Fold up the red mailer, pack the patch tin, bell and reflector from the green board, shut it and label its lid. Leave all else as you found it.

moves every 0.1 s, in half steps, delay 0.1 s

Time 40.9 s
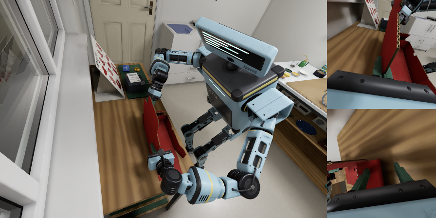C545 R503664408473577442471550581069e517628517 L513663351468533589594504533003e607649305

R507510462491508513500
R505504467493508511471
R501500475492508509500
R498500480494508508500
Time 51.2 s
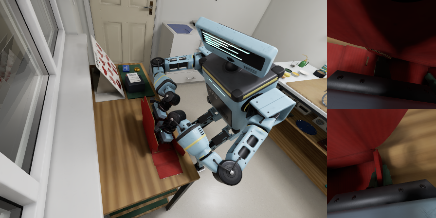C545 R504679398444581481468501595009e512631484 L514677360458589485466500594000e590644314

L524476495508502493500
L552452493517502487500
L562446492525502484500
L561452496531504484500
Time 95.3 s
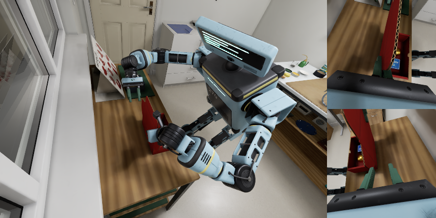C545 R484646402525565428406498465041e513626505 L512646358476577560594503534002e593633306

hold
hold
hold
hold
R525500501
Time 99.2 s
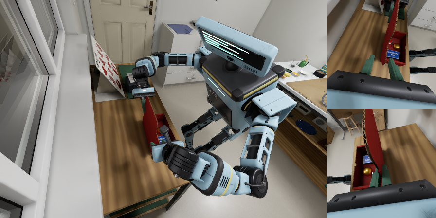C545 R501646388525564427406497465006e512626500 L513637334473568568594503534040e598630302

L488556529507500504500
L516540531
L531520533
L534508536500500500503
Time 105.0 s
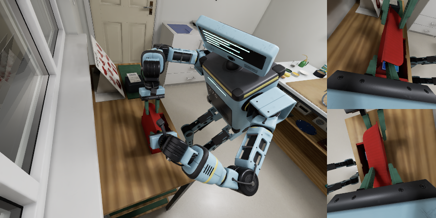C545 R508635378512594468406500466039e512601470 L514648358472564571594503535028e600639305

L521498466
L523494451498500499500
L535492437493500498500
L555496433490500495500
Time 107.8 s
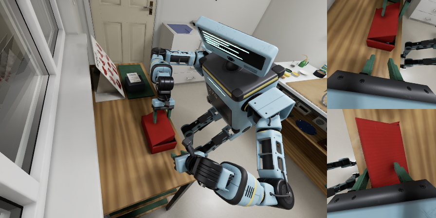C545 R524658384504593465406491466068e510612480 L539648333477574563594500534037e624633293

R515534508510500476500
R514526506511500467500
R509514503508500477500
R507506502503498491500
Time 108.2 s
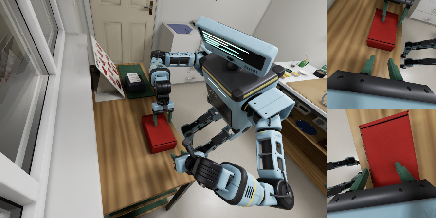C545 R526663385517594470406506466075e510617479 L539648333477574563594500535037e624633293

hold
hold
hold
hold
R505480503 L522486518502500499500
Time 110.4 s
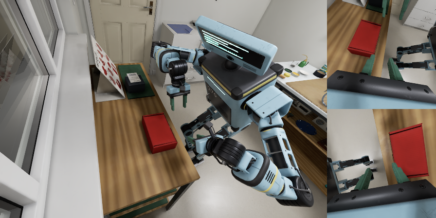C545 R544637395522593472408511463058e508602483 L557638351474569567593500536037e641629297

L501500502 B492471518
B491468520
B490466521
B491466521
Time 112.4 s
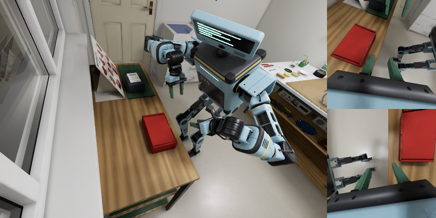C545 R541637420525593474417507444058e497602501 L560639371466569564588500547037e651630333

R436506565487468512500 L415530446500512500500
R439506562489468512500e496514583 L417528446500510500500
R439506562489470512500e501510581 L417528446498510501500
R441506560489472512500e505512580 L419528447498510501500
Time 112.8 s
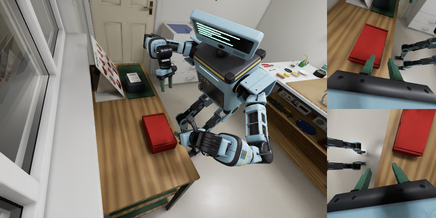C545 R525639436522593470435491425058e494607525 L539647357473569567593500538037e624635336

R443506559489472512500e509512572 L425526452498510501500
R443506559489470514500e512514576 L451516469
R441506560489470514500e516514575 L482506489
R441506562489470514500e520510573 L497500497
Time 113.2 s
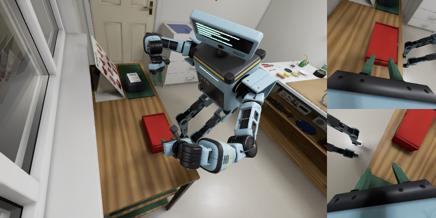C545 R514640447520592467452480415058e496610538 L528650351476569568594500533037e611632339

R437506563489468512500e523508570
R437506561489468512500e525504561 L500500500
R437506563488468514500
R439506562488470514500
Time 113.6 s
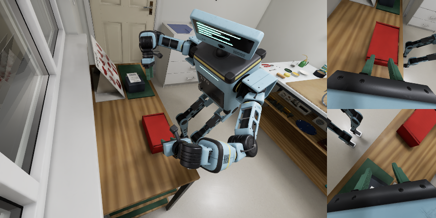C545 R499641461519591464476468408058e501611553 L528650350476569568594500534037e611631339

R441506562489470512500
R439506562489468512500
R437506563488468514500
R439504562488470514500
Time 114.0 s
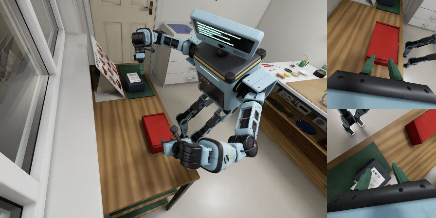C545 R486642475520589460501459409058e507613564 L528650350475569568594500534037e611631340

R439506562489470514500
R439508560487468512500
R441512560487470512500
R453530552491476511500
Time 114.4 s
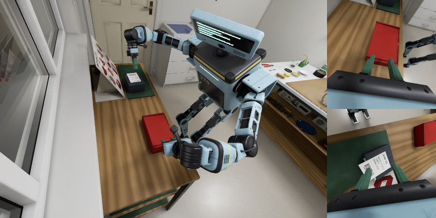C545 R470644490521587455529451418058e511614570 L528650350475569568594500534037e611631339

R468552539496484507500
R482544522
Re504496505
R500502500500500500500
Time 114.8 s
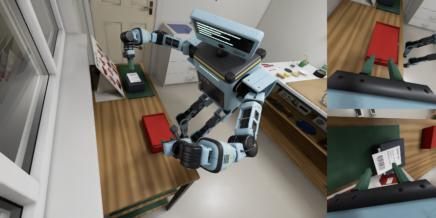C545 R466652496521587455537450422058e512615571 L528650350476569568594500534037e611631339

hold
hold
R503512491500502500500
R508524479500506500500
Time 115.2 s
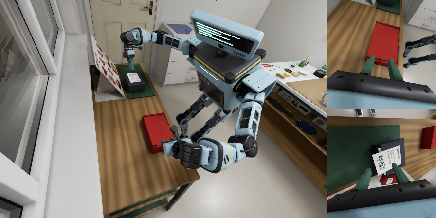C545 R466652495521587455537450422058e512615571 L528650350475569568594500534037e611631339

R510530478500506500500
R509530481
R509532483
R507530483
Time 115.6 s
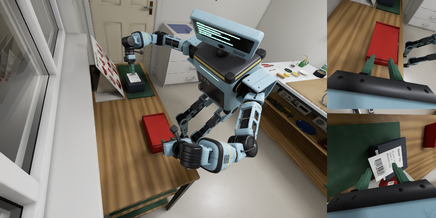C545 R468659491520586454534450421058e512617571 L528650350475569568594500534037e611631339

R503510489
R503486495
R499472498
R500472500500500500481 L500500500
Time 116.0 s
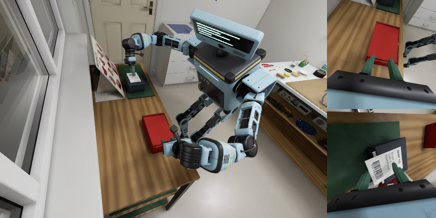C545 R469659489520586454534450421058e511617570 L528650350476569568594500534037e611631339

R501480502
R501488502500500500467
R500494500
R499492502500500500475
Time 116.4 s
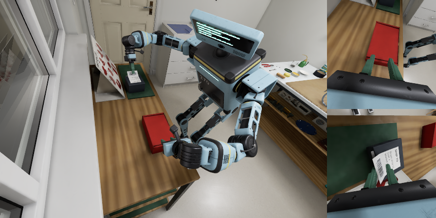C545 R468655489520587454534450420019e511616570 L528650350476569568594500534037e611631340

R497492505
R497492505
hold
hold
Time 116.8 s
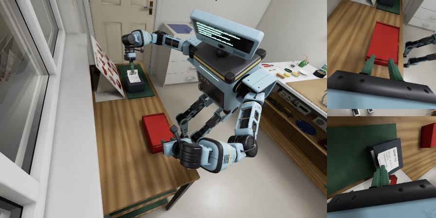C545 R468654490520586454534450421000e511616570 L528650350476569568594500534037e611631339

hold
R503482495
R505462488
R507452481
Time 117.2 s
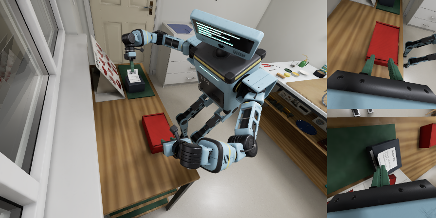C545 R468651489520586454534450421000e511616570 L528650350476569568594500534037e611631339

R508448479e490484488
R506438479501500502500
R508428479502502501500
R518434463502510499500
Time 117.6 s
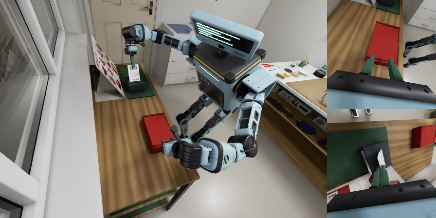C545 R470636484519587455534451420000e508612566 L528650350476569568594500534037e611632339

R527450444500520500500
R533476429498530501500
R536496425498536501500e492494486
R539504421498536499500
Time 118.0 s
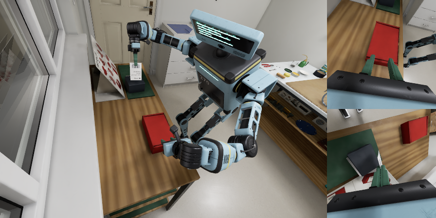C545 R478630470509587451517450415000e505610561 L528650350476569568594500534037e611631339

R539504421496536499500
R538506420496538501500
R537504422496538501500
R537504422494536502500e478492448
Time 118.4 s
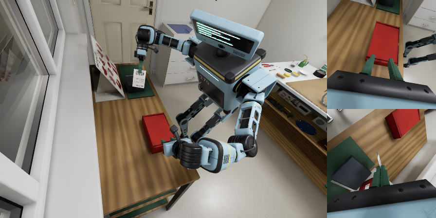C545 R486630452495585448492448415000e501610553 L528650350476569568594500534037e611631339

R537506422494536502500
R538504424492536502500
R538506424492538502500
R537504422492538502500
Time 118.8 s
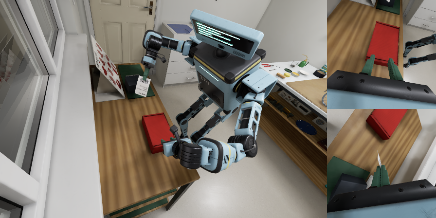C545 R495632435479583448470444423000e496609538 L528650350476569568594500534037e611632339

R537504422493536504500
R538504424492536507500
R538504424492536507500e501488391
R538504424492536507500e508486389
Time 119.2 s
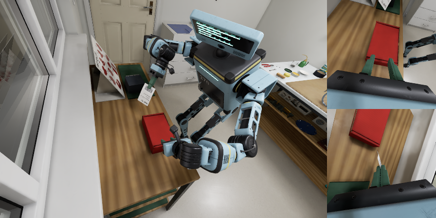C545 R504633418462578451453438437000e494607514 L528650350476569568594500534037e611632339

R536504426492536507500
R536504426492534509500
R536504426493534511500
R538504426493534511500
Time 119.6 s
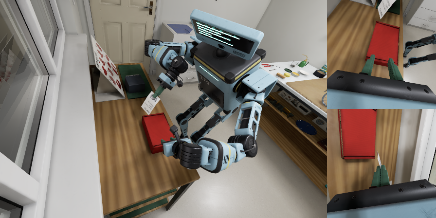C545 R511634404447574458443432453000e498606495 L528650350476569568594500534037e611632339

R538504426493534512500
R537508428493534512500e568480394
R534516433493532511500e569476410
R522538456494522508500e549502441
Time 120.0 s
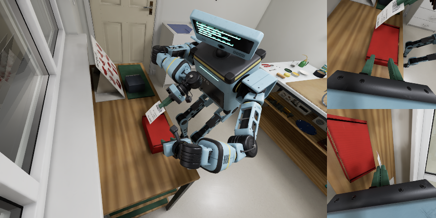C545 R520636386430566472439425475000e515603465 L528650350476569568594500534037e611632339

R511554480e523524472
R502540493498502501500e509520489
hold
hold
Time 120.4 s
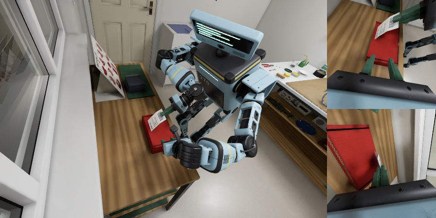C545 R522643383428564474440423479000e519606462 L528650350475569568594500534037e611632339

hold
R502514499 L488504516
R508526498 L478510532
R515530500 L474512539
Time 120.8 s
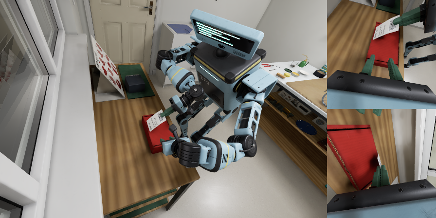C545 R522647382428564474439423479000e519608461 L525652354476569568594500534037e609633340

R520526504 L475510537
R521526508 L475512537
R517528507 L477510534
R514532504 L485506521
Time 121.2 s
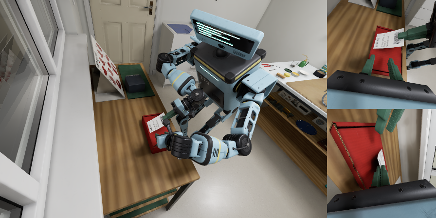C545 R526652384428564474439423479000e520611460 L521654361476569568594500534037e607634343

R514534504
R509532503
R505530503
R502520501 L500500500
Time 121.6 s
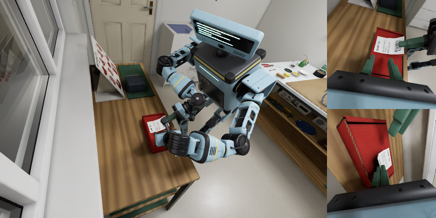C545 R529660384428564474439423479000e521616460 L520654363475569568594500534037e605635343

hold
hold
R500500500 L488512531e497504503
L477524563
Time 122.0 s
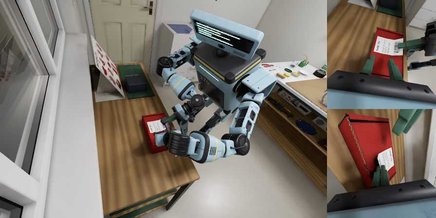C545 R529661384428564474439423479000e521616460 L519654363475569568594500534037e605635343

L472528575
L474526573
L480528558
L484530544
